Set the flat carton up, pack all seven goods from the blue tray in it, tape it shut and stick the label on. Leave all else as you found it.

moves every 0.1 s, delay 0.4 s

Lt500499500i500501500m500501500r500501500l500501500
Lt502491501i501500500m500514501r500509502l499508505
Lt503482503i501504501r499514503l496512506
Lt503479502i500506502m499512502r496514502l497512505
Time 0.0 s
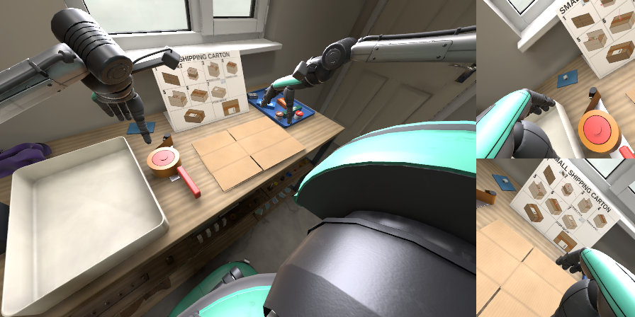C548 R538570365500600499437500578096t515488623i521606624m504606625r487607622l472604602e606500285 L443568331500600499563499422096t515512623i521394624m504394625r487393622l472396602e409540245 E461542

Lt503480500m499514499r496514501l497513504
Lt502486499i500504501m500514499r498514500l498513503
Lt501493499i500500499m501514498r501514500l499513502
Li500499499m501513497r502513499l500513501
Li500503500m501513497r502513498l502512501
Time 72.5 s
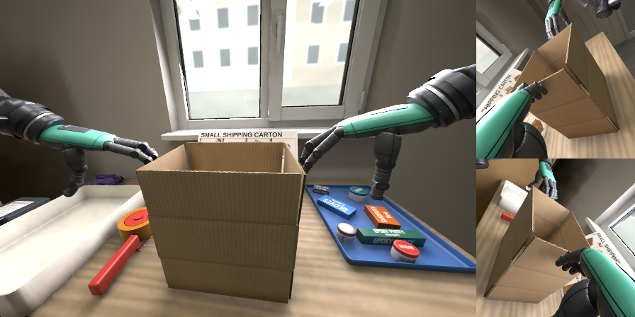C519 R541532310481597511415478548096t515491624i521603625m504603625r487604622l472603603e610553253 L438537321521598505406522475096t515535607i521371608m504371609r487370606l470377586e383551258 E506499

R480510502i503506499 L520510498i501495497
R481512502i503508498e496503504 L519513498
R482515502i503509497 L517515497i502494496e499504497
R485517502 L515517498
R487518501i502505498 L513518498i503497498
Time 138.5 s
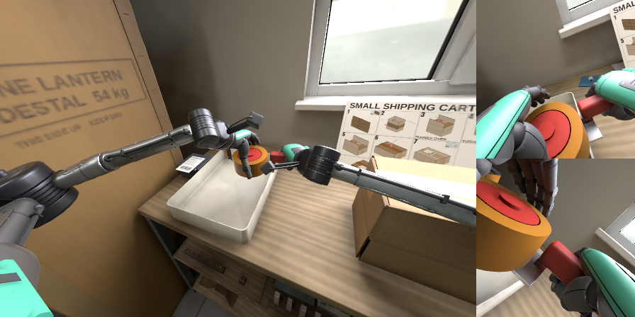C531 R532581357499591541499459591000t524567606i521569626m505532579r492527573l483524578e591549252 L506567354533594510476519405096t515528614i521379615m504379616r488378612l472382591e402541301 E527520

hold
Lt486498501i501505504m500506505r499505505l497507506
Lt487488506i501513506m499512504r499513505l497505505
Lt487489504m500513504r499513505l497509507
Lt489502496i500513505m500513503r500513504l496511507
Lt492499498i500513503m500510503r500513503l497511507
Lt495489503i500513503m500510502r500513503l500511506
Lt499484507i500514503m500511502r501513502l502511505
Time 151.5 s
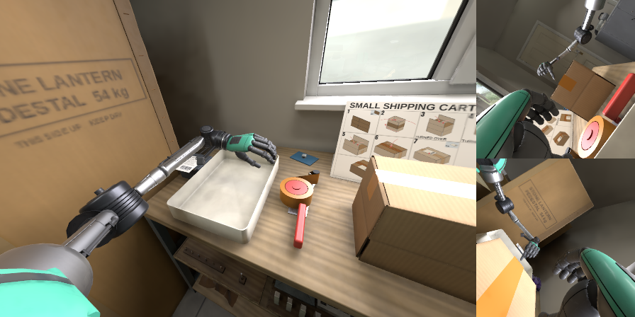C531 R616543305452569554425436515060t515509624i521584625m504584625r488585622l473587609e616551215 L514574359571570491445563555060t514490624i521416625m504416625r487415622l472413609e426562309 E527520

B486454500
B486454500
B487457499
B489464500
B492473500
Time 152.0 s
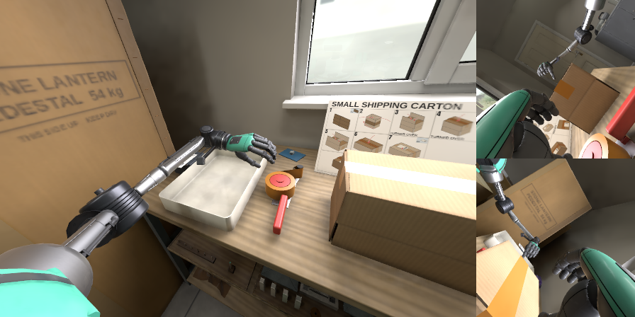C531 R616543305452569554425436515060t515509624i521584625m504584625r488585622l473587609e614551216 L514574359571570491445563555060t514490624i521416625m504416625r487415622l472413609e424562311 E527520

B496485500
hold
hold
R498499501500500499500
hold
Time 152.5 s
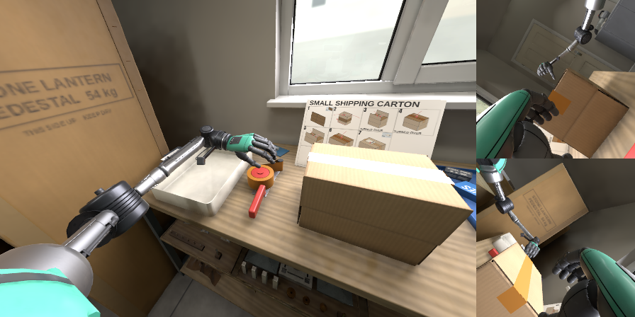C531 R616543306452569554425436515060t515509624i521584625m504584625r488585622l473587609e615551215 L514574359571570491445562555060t514490624i521416625m504416625r487415622l472413609e426562310 E527520

hold
hold
hold
hold
hold
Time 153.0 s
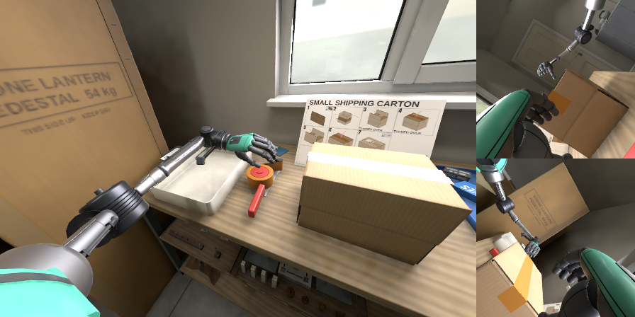C531 R616543305452569554424436515060t515509624i521584625m504584625r488585622l473587609e616551215 L514574359571570491445563555060t514490624i521416625m504416625r487415622l472413609e426562309 E527520

hold
R507520495 L503500499
R513541491 L506501498500501500500
R519552489 L506500498
R518551489 L506500497
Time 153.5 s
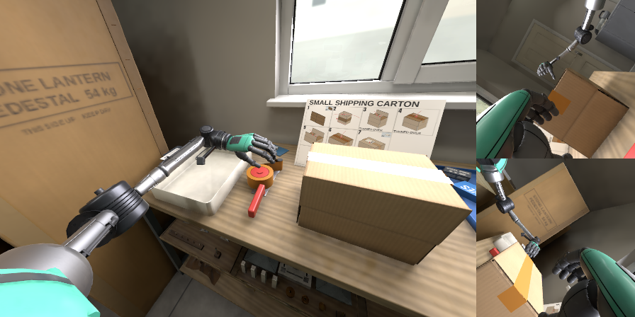C531 R616543305452569554424436515060t515509624i521584625m504584625r488585622l473587609e616551214 L514574359571570491445563555060t514490624i521416625m504416625r487415622l472413609e426562309 E527520

R504552496500500499500e497515494 L515508492
R488552504e496517493 L525518487
R480548508 L530523485
R479539509 L528521486
R486523506 L517513491
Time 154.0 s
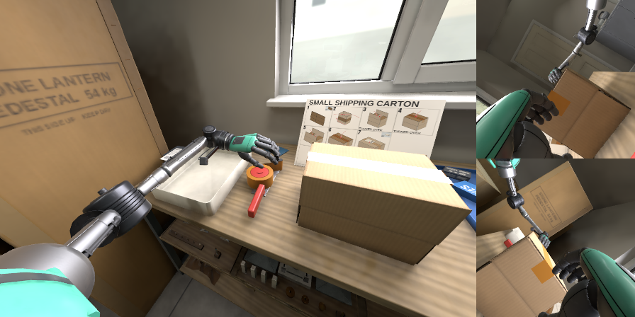C531 R623565301452569554424436515060t515509624i521584625m504584625r488585622l473587609e615557212 L517575357571570491445563555060t514490624i521416625m504416625r487415622l472413609e428562309 E527520

L505504497
L500500499
hold
hold
hold
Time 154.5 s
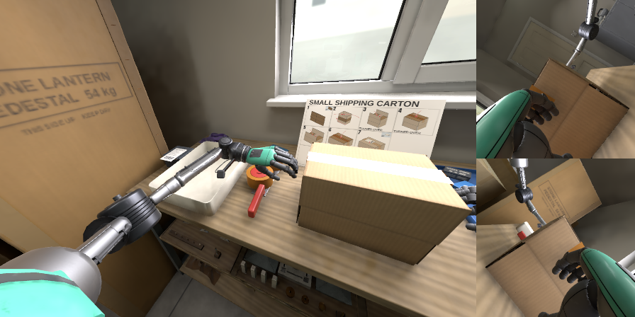C531 R615585305453569554424437515060t515509624i521584625m504584625r488585622l473587609e613566210 L530585351571570490445563555060t514490624i521416625m504416625r487415622l472413609e432568308 E527520

hold
R501499499
hold
L500499500
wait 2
E492501
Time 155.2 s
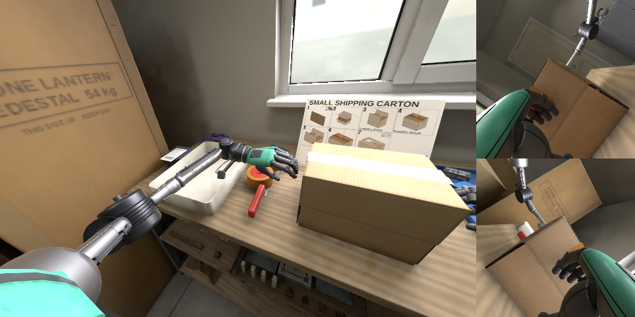C531 R615585305453570554424437515060t515509624i521584625m504584625r488585622l473587609e613566210 L530585351571570491445563555060t514490624i521416625m504416625r487415622l472413609e432568308 E527520

E468505
E435509
E403514
E384516
E383517
E401514
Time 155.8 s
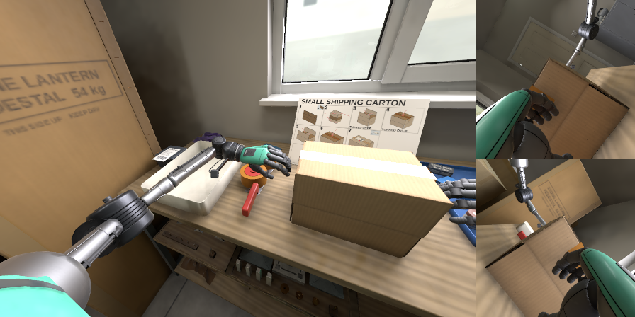C532 R610584312449570551423437510060t515509624i521584625m504584625r488585622l473587609e614565217 L521584353571570495442563552060t514490624i521416625m504416625r487415622l472413609e427568304 E523520

E434509
hold
hold
hold
hold
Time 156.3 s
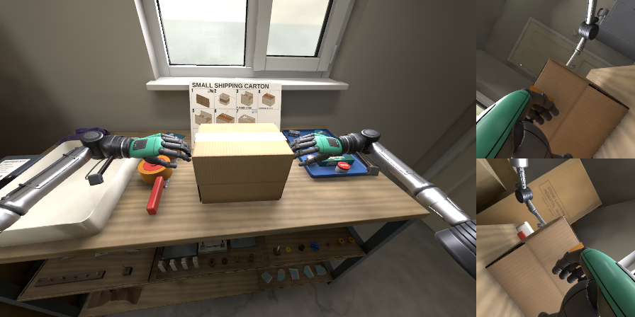C538 R544582359430570515430437466060t515509624i521584625m504584625r488585622l473587609e599563282 L448582344562570535423563511060t514490624i521416625m504416625r487415622l472413609e396565251 E489525

hold
hold
R495500499 L505500501
R490500498500501500500 L509500503
R489499498 L511500503500501500500
R490499498 L510499503
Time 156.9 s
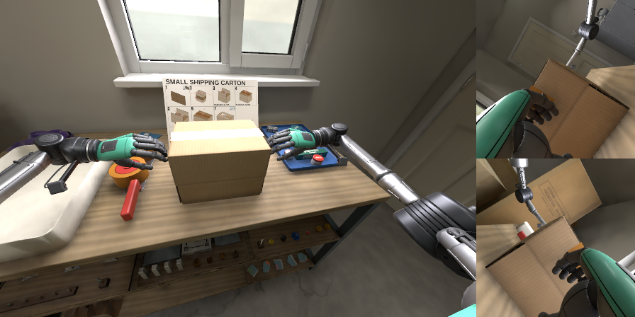C538 R538582361429570512432437463060t515509624i521584625m504584625r488585622l473587609e596563286 L442582342560570538422563508060t514490624i521416625m504416625r487415622l472413609e394565246 E486525

R489500498 L511499503
R489500499 L510499503
R493499499 L507500502
Rm500504501
Rm500507501 Lm500494501
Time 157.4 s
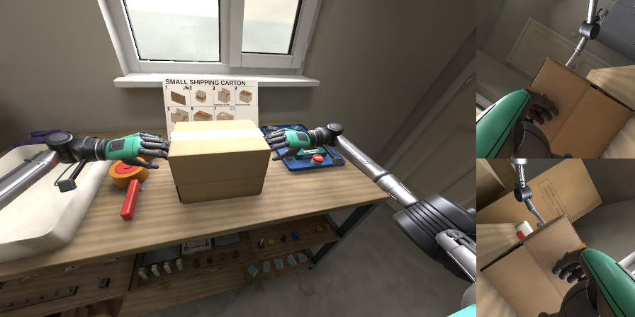C538 R533582360429570512432437463060t515509624i521584625m504584625r488585622l473587609e596564286 L447582343561570537423563508060t514490624i521416625m504416625r487415622l472413609e396566248 E486525

Ri500503500m500508501 Lm500493501
Ri500504500m500509501 Li500498500m500492501
R494502499m500510501 L506502501i500498501m500491502
R493501499m500511502 L507501501m501490502
Ri500505501m499512502 Li500497500
Rm499513502 L507502501i500496500m501488501
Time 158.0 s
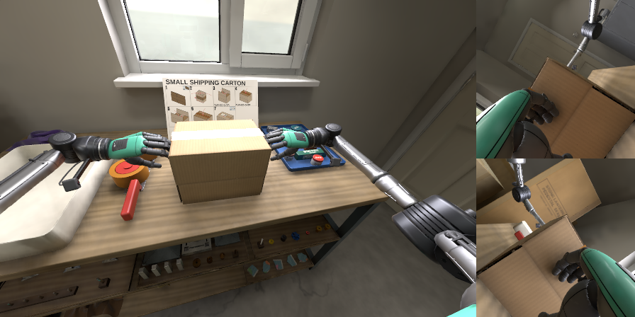C538 R531581360429569512432436464057t515509624i521582625m504579624r488585622l473587609e596565286 L448581344562569538423564508057t514490624i521417625m504420624r487415622l472413609e397566249 E486525

Rm499513501 Li500495500
Ri500506500m500514500 Lm500487501
R492500498i500507500m500514500 L508500501499501501500i500495500m500486501e500496503
R492491498495500498500m500515500 L508492500495501500500i500494500m500485500
R493482498489499498500m500516500 L508483500489501498500
R493479497482499498500i500508499m500517500e494488510 L509480499482501496500m500484500
R492483496476499498500i500509499 L509484498477501494500i501493500m500484500
R492488496474499498500m499517499 L510488498475501492500m500484500
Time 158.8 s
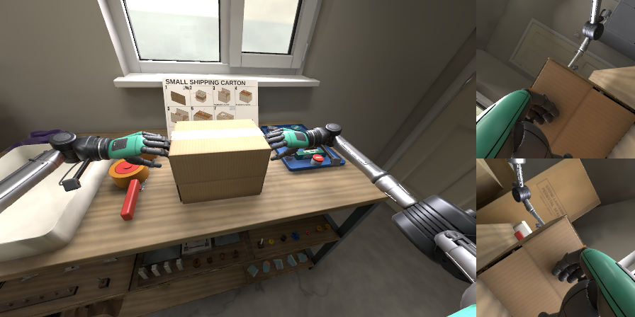C538 R531581360429569512432436465057t515509624i521582626m504580626r488585622l473587609e596565285 L448581344562569537424565507057t514491624i521418626m504420626r487415622l472413609e397566249 E486525

R492492496473499498500 L510492498475501491500i501493500m500484500
R493494496473500499500i501509500 L511494498475500490500i501492500
R493495496473500501500m499515500 L512495498475499490500m499484500
R493497496474501501500 L512497497476499489500e509513502
R492498496474502501500i501510500e493511499 L512498497476498488500i501491499e508517498
